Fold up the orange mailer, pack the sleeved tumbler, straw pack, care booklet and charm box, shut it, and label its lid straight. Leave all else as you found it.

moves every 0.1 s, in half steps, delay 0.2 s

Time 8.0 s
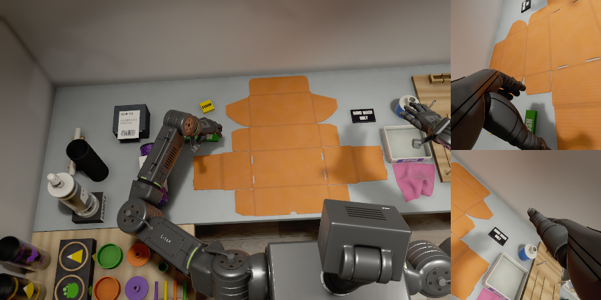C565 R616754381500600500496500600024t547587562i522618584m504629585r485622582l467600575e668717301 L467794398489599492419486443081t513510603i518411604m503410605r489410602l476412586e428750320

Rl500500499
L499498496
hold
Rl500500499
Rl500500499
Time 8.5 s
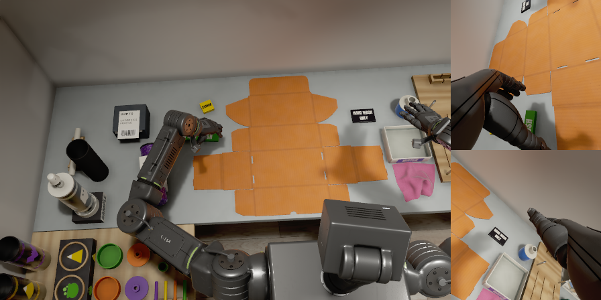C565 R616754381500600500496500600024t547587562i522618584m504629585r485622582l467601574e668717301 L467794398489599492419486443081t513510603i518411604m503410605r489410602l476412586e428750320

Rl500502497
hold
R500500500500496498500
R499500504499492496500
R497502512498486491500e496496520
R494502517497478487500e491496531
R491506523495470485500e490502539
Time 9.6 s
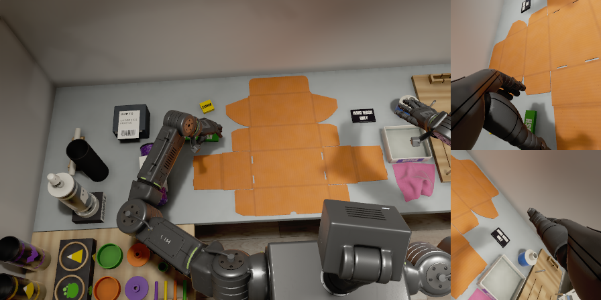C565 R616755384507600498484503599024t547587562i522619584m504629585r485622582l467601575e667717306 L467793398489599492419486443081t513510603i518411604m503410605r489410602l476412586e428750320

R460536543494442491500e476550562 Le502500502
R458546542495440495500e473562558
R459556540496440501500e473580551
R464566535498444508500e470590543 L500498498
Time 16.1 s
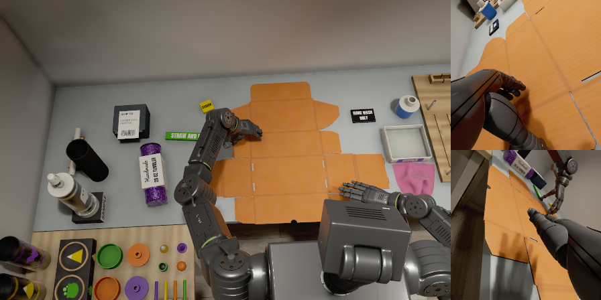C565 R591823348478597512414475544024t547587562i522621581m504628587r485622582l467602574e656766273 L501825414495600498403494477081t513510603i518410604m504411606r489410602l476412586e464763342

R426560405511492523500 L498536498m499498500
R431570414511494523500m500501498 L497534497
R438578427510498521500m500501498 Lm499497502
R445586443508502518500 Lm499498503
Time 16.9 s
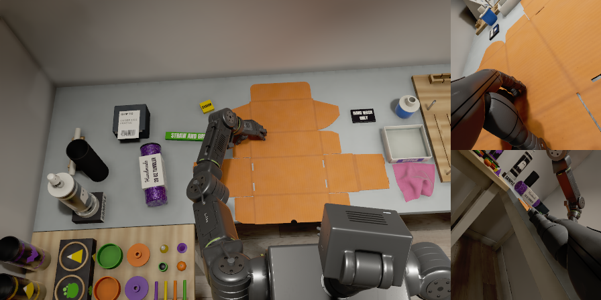C565 R572839322458588520419453536024t547587562i522621581m504628587r485622582l467602573e638777251 L503828415499600501402500480081t513510603i518411604m504413603r489410602l476412586e470763344

R492520535 Lm498496504
Rl500502497 Lm498494504
Li500499500m497494503
hold
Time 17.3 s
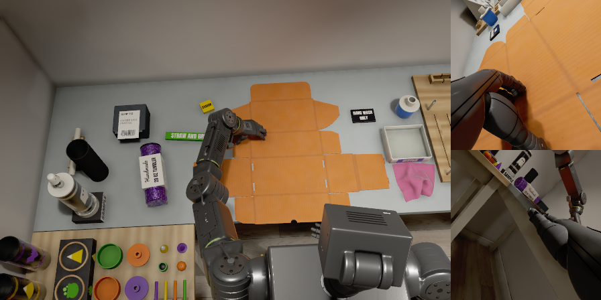C565 R568849324455586523422450537024t547587562i522621581m504627589r485622582l467600575e631783252 L503828415500600501402500480081t513510603i517412604m504412604r489410602l476412586e470763344

Lm497493502
hold
hold
Lm496493501
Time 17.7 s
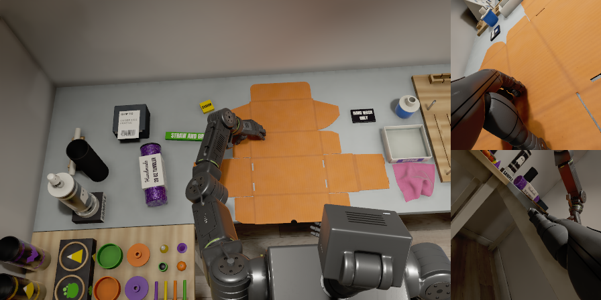C565 R567850325455587523422450537024t547587562i522621581m504627589r485622582l467601575e630784253 L503828415500600502402501480081t513510603i517410604m504412606r489410602l476412586e470763344

R502502509
R504504511 Lm496492500
hold
R502504511
Lm496492499
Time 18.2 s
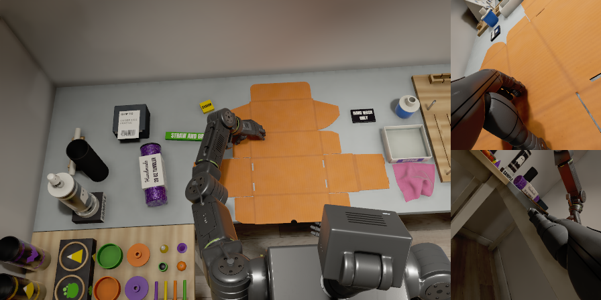C565 R568850326455587523422450537024t547587562i522621581m504627589r485622582l467601575e630784253 L503828415500600502402501480081t513510603i517411604m504411606r489410602l476412586e470763344

hold
hold
Lm495492500
hold
R501490504
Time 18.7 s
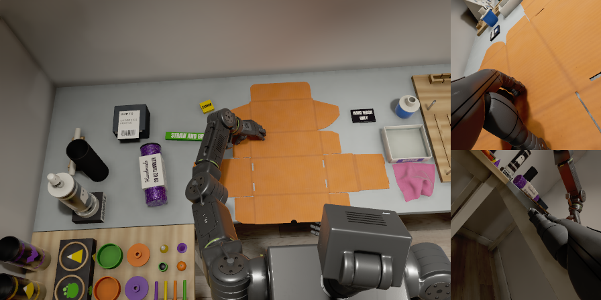C565 R568850326455587523422450537024t547587562i522621581m504627589r485622582l467601575e630784254 L503828415500600501402500480081t513510603i517411604m504411605r489410602l476412586e470763344

R501472504
R503454515498498500500
R504442528496494499500e551478527 Lm495491501
R506434546497488497500
R509426563495482493500l499502497
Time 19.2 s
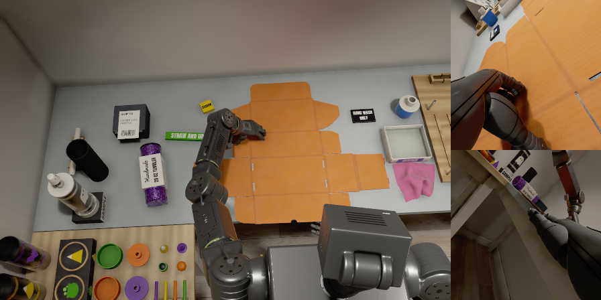C565 R568847327455587523422450537024t547587562i522621581m504627589r485621582l467601575e632783254 L503828415500600501402500480081t513510603i517411604m503411604r489410602l476412586e470763344

R510416568496482491500
R509406561494484489500
R509400553493490486500
R506396546493494484500
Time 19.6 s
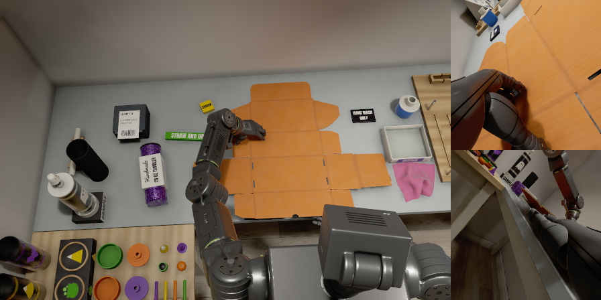C565 R569836334457588518418453532024t547587562i522621581m504627589r485621582l467601575e642780263 L503828415500600501402500480081t513510603i517411604m503411605r489410602l476412586e470763344

R504396546492498482500r499501499
R504396548492502482500 Lm496490500
R503398554494504482500
R504404560493502484500r501500500l499503496
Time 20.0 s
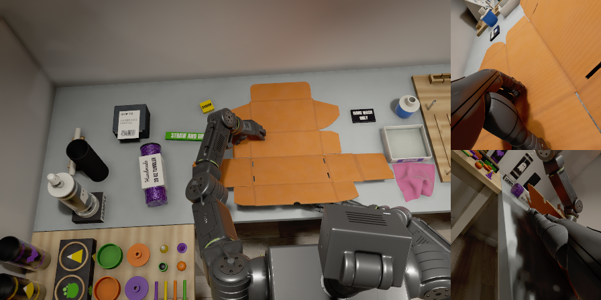C565 R570820341463592513413461529024t547587562i522621581m504627589r485622582l467601575e651774274 L503828415500600501402500480081t513510603i517411604m503411605r489410602l476412586e470763344

R504410568495500487500 Lm495490500
R505416575496496489500l499503495
R503422580497496493500l499503495 Lm495490500
R502432586l499503494
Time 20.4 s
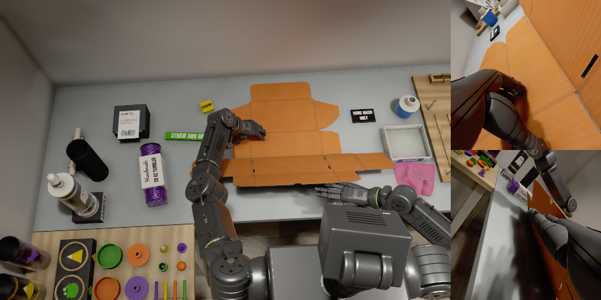C565 R571805348472596510410470531024t547587562i522621581m504627589r485622581l467601575e653772285 L503828415500600501402500480081t513510603i517411604m504411605r489410602l476412586e470763344

R499438590498498498500l498503494e471512586
R499444592l498503494
R498468555l498503494 Lm495489500
R499506496500502502500l498503494
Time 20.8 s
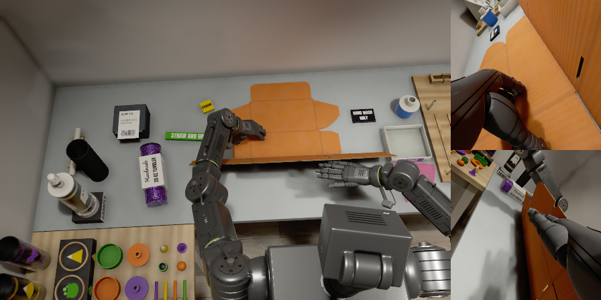C565 R571793360475597509408474530024t547587562i522621581m504627589r486622581l468602574e651772298 L503828415500600501402500480081t513510603i517411604m504411605r489410602l476412586e470763344

R501542439501504504500l498503494
R502564406l498503494
R503578398l498500497
R502586402l498502494 Lm494489499
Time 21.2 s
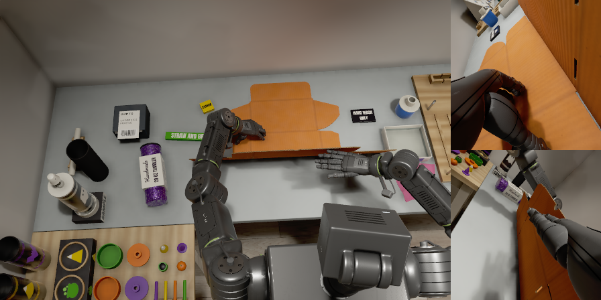C565 R570791363475596509408474530024t547587562i522621581m504627589r486622581l467604571e650773301 L502828415500600501402501480081t513510603i517411604m504411605r489410602l476412586e470763344

R502596413l498502494
R502604423
R495612436498502500500
R482614449498504502500e470530440
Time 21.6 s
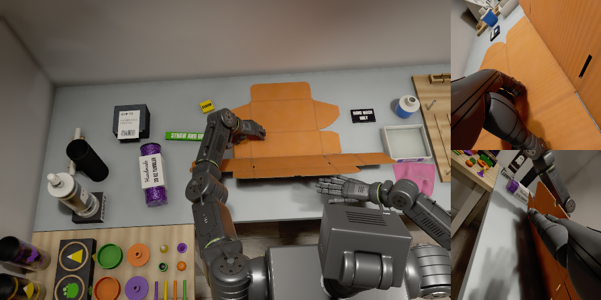C565 R571803347474596510409472531024t547587562i522621581m504627589r486622581l465606566e654771284 L502828415500600501402501480081t513510603i517411604m504410605r489410602l476412586e470763344

R460610467500506502500l501500501e445554451
R437600487500508502500l501498505
R436576501500508502500l502497506
R454546506
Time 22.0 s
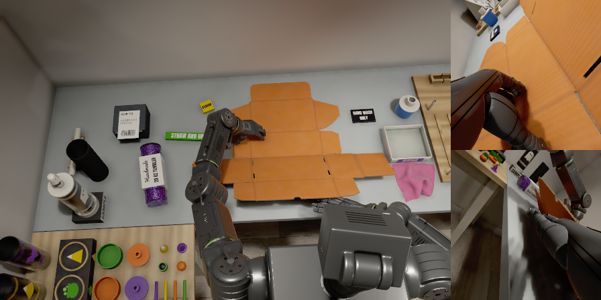C565 R569820337474596510410472532024t547587562i522621581m504627589r486622581l465607564e651774274 L502828415500600501402500480081t513510603i517411604m503410605r489410602l476412586e470763344

Rl501498503
Rl500499502
hold
hold
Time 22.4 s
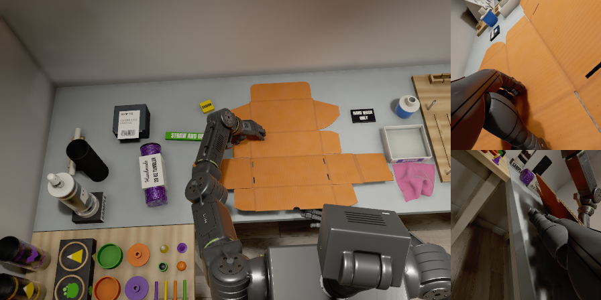C565 R561829337473596511411471535024t547587562i522621581m504627589r486622581l466604570e642782272 L502828415500600501402501480081t513510603i517411604m504410605r489410602l476412586e470763344

hold
hold
R503504507
hold
hold
Lm494490499
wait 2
L504494499
L507458497e462488496
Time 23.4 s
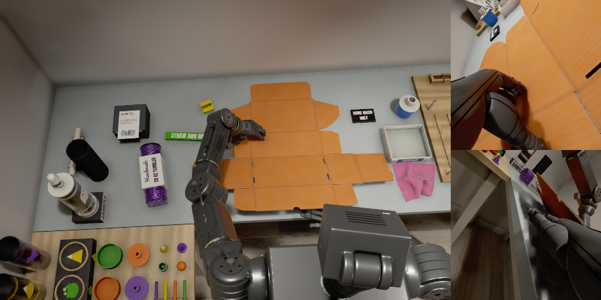C565 R561830337473596511411471535024t547587562i522621581m504627589r486622581l466604571e642782272 L502828415500600501402500480081t513510603i517411604m503410605r489410602l476412586e470763344

L521430480496500511500e437486487
L534412454498502508500m502503501
L552424417499504504500m504506501
L568448394500504502500m505508501
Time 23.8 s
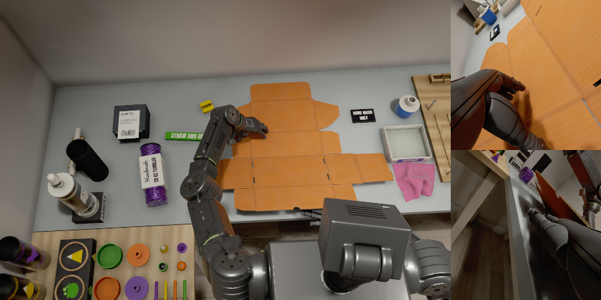C565 R561830338473596510411471536024t547587562i522621581m504627589r486622581l466604571e642783272 L504823415496600499402496480081t513510603i517411604m498400604r489410602l476412586e466763343

L577472388498504500500m503506500
L579494390498504500500
L564516413
L544538438
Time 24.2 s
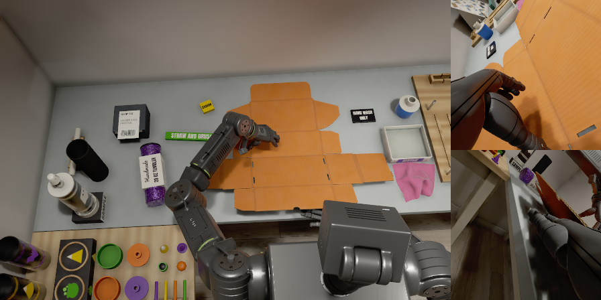C565 R561830337473596511411471536024t547587562i522621581m504627588r486622581l466604571e642782272 L514814400494600500402494482081t513510603i517411604m503409605r489410602l476412586e455764337

L524556462498502498500
L514564481
L508562491
L503556495
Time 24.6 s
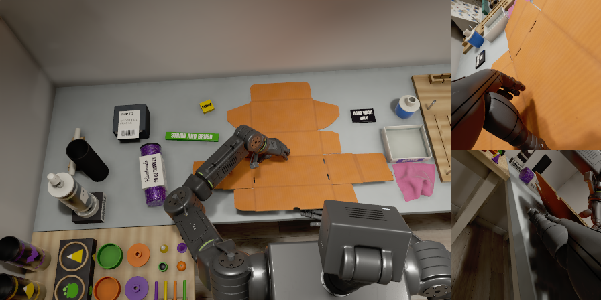C565 R561830338473596511411471536024t547587562i522621581m504627588r486622581l466604571e642782272 L522820391494600499402494483081t513511603i517411604m503410605r489410602l476412586e454768333

L501548496
L499548496
L499546496i501502500
Li501502501
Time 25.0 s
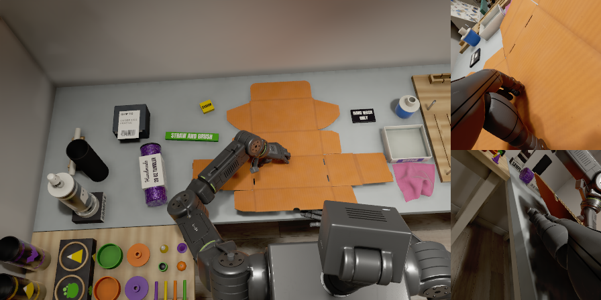C565 R561830337473596511411471536024t547587562i522621581m504627588r486622581l466604571e642782272 L523826390497600500401497483081t513511603i517410604m503410605r489410602l476412586e456771332

Lt500498501i502502501
R501498506 Lt500497501m500500502
hold
L497536497
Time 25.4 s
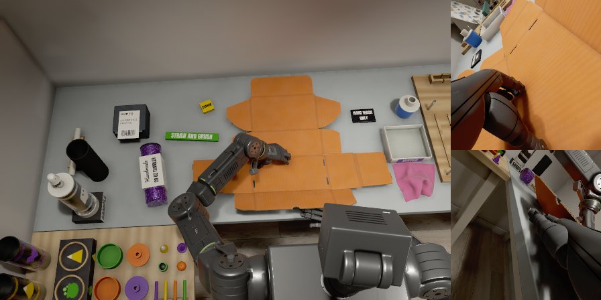C565 R561830337473596511411471536024t547587562i522621581m504627588r486622581l466603572e642782272 L523827390499600501401499483081t513513602i517410604m503411604r489410602l476412586e456772331

R498494508 Lt499495502m500499503
R486478517499500496500
R475460529497500493500 Lt499494502
R473446548496500489500
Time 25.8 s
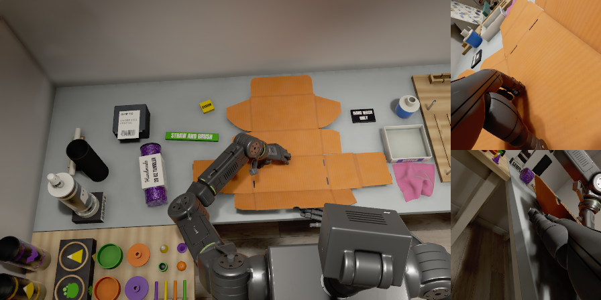C565 R561830337473596511411471536024t547587562i522621581m504627588r486622581l467603572e642782272 L523827390499600501401499483081t513513602i517411604m504411604r489410602l476412586e456772331

R478442563495500487500 Lm500498503
R488448577493500484500 Lt499493502
R494456585494500482500l497504495 Lm500498503
R499466592492500480500l496505494 Lt500493502m500498503
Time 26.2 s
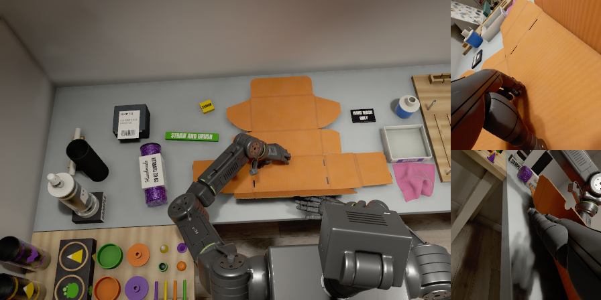C565 R557823343478597509410477536024t547587562i522621581m504627588r486622581l469600576e638786277 L523827390499600502401499483081t513513602i518411604m503411604r489410602l476412586e456772331

R501476592490500478500l495505494e462516600 Lt500493502
R501490590490502478500l495504495e461512596 Lt500497501m500499503
R500506586490502479500l495503496e468502593 Lt500503500i499499500
R501522580492502482500l495502497e479490588 Lt500504499m499499503
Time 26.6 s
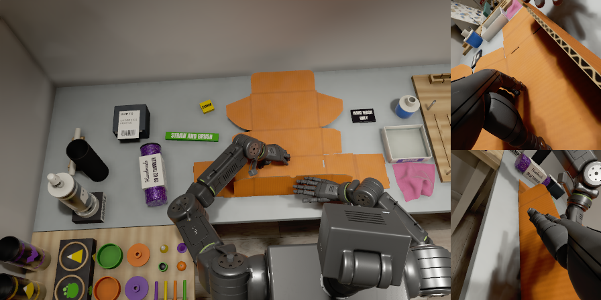C565 R557818355489599505408488536024t547587562i522621581m504627588r486622581l469603571e633789291 L523828390500600502401500483081t513506604i519412605m504410605r489410602l476412586e456772330

R501530574493500484500l495501498e482488574
R503528554r497500500l500498502e487492550
R502516527r497500500l502497503 Lm498499502
R502504490501502504500l502498502
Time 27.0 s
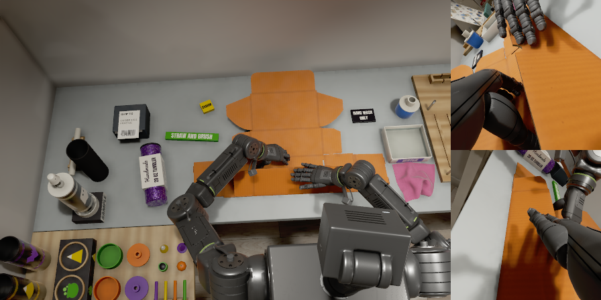C565 R557820367498600501407498536024t547587562i522621581m504627588r491623581l464606568e629789305 L523828390501600502401501483081t512510603i518412605m504410606r489410602l476412586e456773330

R503492458502504511500m497502497r492498502l501499501
R502484433503504515500m496502497r492498502
R503478417504502517500m498500499r493498502
R504486407504500517500m500500499r493498502
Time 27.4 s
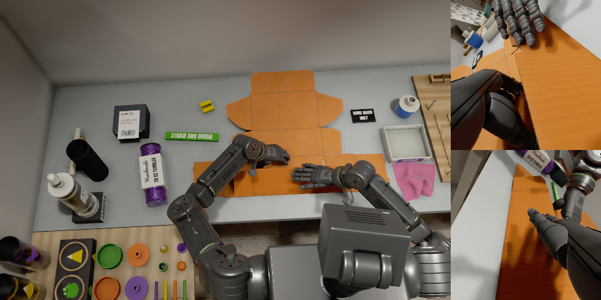C565 R557820365496600503407495536024t547587562i522621581m504627588r488623580l466603571e630788305 L523828390501600502401501483081t512510603i518412605m504410606r489410602l476412586e456773330

R507496401503500515500m501500499r495498503l502500501
R520502404502500511500m501501499r500500501l502499502 Lm498499501
R542498411m500504495r503500500
R568492422498500500500r504501499l500497504e573436426
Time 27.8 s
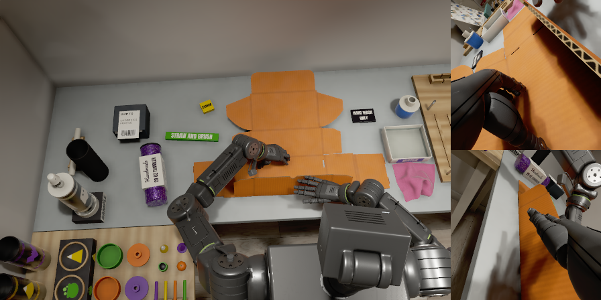C565 R557817351487599507408485536023t547587562i522621581m503624591r481621583l466606567e636787293 L523828390501600502401501483081t512510603i518412605m504410606r489410602l476412586e456773330

R581484438495500495500r502500500l500496505 Lm498500502
R566484459m500503496r501500500l500496505
Rl500498502
Rr501500500l499500500
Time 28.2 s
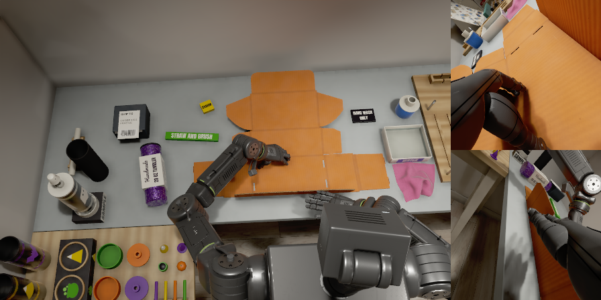C565 R567816339486599507408485537023t547587562i522621581m503626589r485620585l467604571e647779281 L523828390500600502401501483081t512510603i518412605m504410604r489410602l476412586e456773330

Rr501500500
hold
Rr500500499
Lm498500503
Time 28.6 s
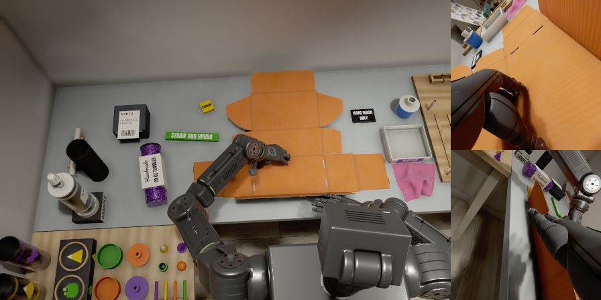C565 R570815337487599506408486537023t547587562i522621581m503626589r486618586l466603572e652774279 L523828390500600502401501483081t512510603i518412605m503410604r489410602l476412586e456773330

hold
R502500502r499505494
R500500500
Lm498499503
hold
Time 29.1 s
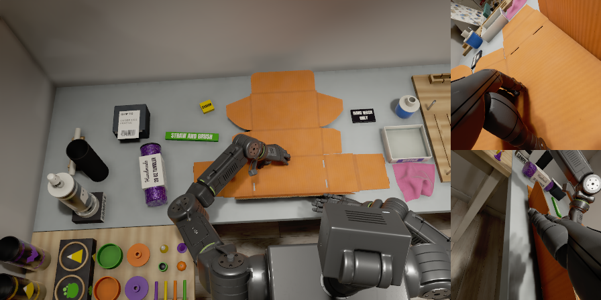C565 R570815337487599506408486537023t547587562i522621581m503626589r486618587l466603572e652774279 L523828390500600502401501484081t512510603i518412605m503410605r489410602l476412586e456773330

hold
hold
R534502495489508502500
R566500486477516503500
R592498479469524504500
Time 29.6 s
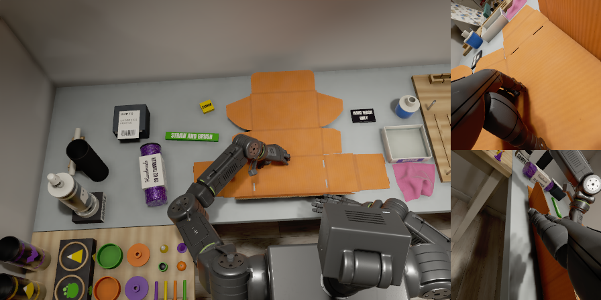C565 R570815337487599505408486537023t547587562i522621581m503626589r486619585l466603572e652774278 L523828390500600502401501483081t512510603i518412605m503410605r489410602l476412586e456773330

R601496477464528505500e563388481
R600500481462530504500e554392485
R597508486462530504500
R592516491460532504500
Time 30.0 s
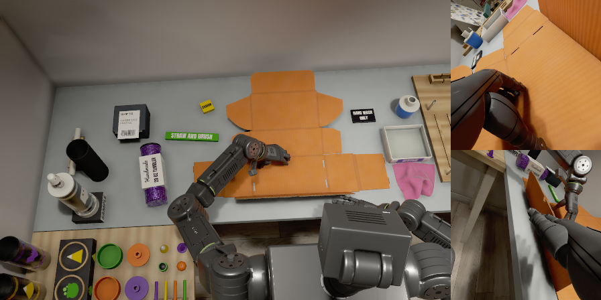C565 R583814333485599492414491549023t547587562i522621581m503626589r485619585l466603572e660761276 L523828390500600502401501483081t512510603i518412605m503411605r489410602l476412586e456773330

R584522498460532506500
R563530511464530505500
R539536527470524506500
R512542541479518504500
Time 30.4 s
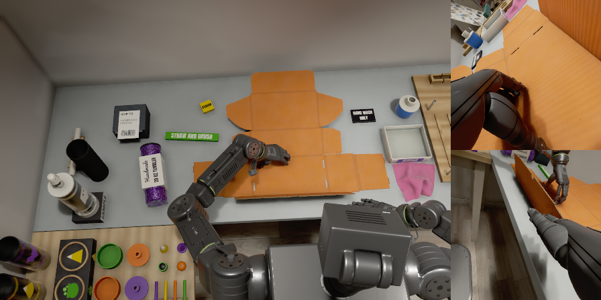C565 R597816330480595475423501564023t547587562i522621581m503626589r485619585l466603572e665748274 L523828390501600502401501483081t512510603i518412605m503411605r489410602l476412586e456773330

R491542551485514503500 Lm498498503
R478542555489510504500
R471538557489508506500
R473518562480508508500
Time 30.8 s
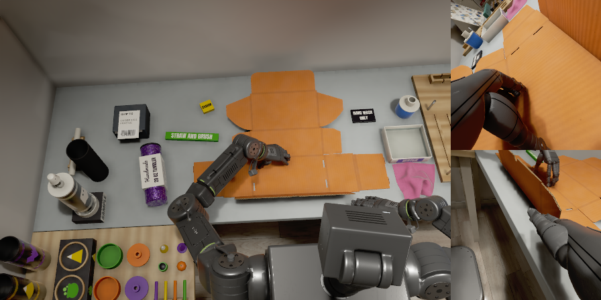C565 R599822335474590466430507571023t547587562i522621581m503626589r485619585l466603572e664752277 L523828390500600502401501484081t512510603i518412605m503411606r489410602l476412586e456773330

R474492564470510514500
R476472564462510516500 Lm498498501
R476464562455510517500
R473462560453508517500
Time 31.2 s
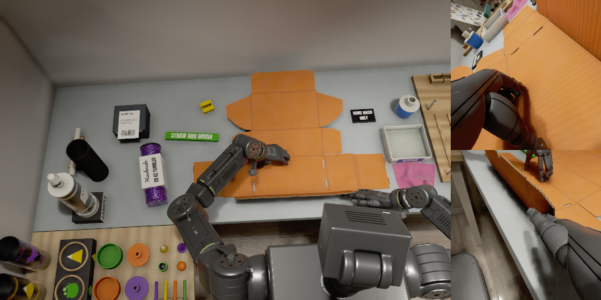C565 R594824344468585457433512573023t547587562i522621581m504626589r485619585l466603572e659764283 L523828390501600502401501483081t512510603i518412605m503411606r489410602l476412586e456773330

R467462556452508514500m501504495e468528581
R461462549452508514500m501504494e472514582
R456462542452508512500m501504494e477504579
R452464535451510510500i502503496m500503496e478498573 Lm498497501
